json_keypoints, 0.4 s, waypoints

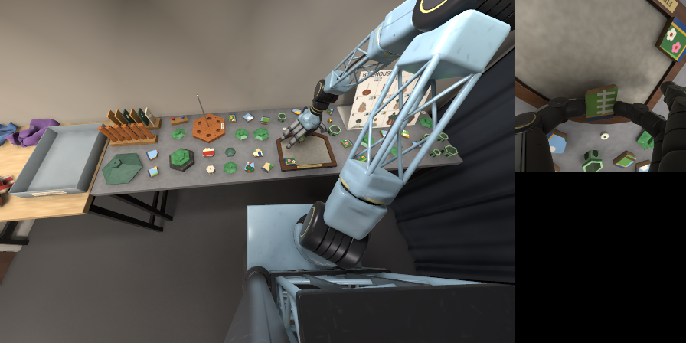R 593 -56 47, -7 18 -98, -43 88 20, 37, tips 0 -32 158, 30 100 174, 0 29 160, -30 101 173. Base. Head -2 63. Camera 3 201 802, 45 -1 -89, -3 -100 0
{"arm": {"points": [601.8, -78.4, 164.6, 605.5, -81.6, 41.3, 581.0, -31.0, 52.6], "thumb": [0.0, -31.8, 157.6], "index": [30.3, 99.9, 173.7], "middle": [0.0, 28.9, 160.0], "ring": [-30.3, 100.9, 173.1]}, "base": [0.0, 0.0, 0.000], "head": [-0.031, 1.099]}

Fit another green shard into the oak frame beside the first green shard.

{"arm": {"points": [551.3, -13.8, 161.1, 547.3, -9.1, 39.4, 508.5, 6.0, 48.7], "thumb": [0.0, -29.3, 156.6], "index": [30.3, 100.2, 173.5], "middle": [0.0, 23.9, 157.5], "ring": [-30.3, 101.0, 173.1]}, "head": [-0.028, 1.099]}
